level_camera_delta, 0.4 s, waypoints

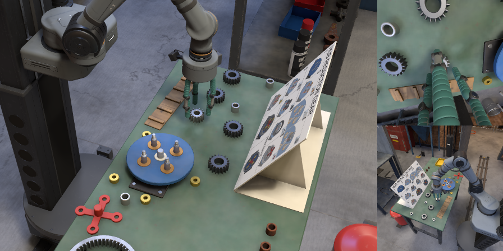R 62 1092 1205, 0 100 0, 16 0 -99, 58. Base. Camera 1135, 2 70 72, 100 -3 0

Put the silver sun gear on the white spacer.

R500519501501500500500 B500499500
